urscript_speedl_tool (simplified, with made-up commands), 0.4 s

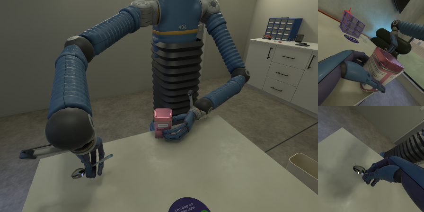R -220 424 319, -3 99 -16, -16 15 98, 0, tips 18 46 143, 26 45 143, 8 41 141, -10 43 136. L 12 449 583, -98 21 -8, -8 0 100, 75, tips 14 2 145, 23 -87 142, 6 -88 142, -11 -89 138. Camera 490, -1 51 86, 100 3 0

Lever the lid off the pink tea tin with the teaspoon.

right: speedl(in_tool([0.004, -0.001, -0.012, 0.02, 0.00, 0.00]), a=5)
right: rq_move(255)
right: set_thumb([-0.002, 0.003, -0.002])
right: set_index([0.000, 0.000, 0.000])
right: set_middle([0.000, 0.000, 0.000])
right: set_ring([0.000, 0.000, 0.000])
left: speedl(in_tool([0.000, 0.000, 0.002, 0.00, 0.00, 0.00]), a=5)
left: rq_move(124)
left: set_thumb([0.000, 0.000, 0.000])
left: set_index([0.000, 0.000, 0.000])
left: set_middle([0.000, 0.000, 0.000])
left: set_ring([0.000, 0.000, 0.000])
